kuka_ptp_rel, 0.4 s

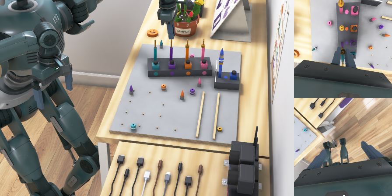R joints 128 50 -101 114 -60 97 -116, 368 -194 1089, 0 0 -100, 0 -100 0, 110. L joints 99 103 -86 115 -91 96 35, 317 506 969, 12 6 -99, 40 -91 0, 15. Torso joints 344. Base. Camera 1330 -985 1967, -49 64 -59, 80 60 -1

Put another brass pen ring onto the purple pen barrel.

L: PTP_REL {A1 -1.45, A2 0.33, A3 -1.63, A4 0.08, A5 -0.97, A6 -2.90, A7 -0.13}
L: GRIP(0.0)
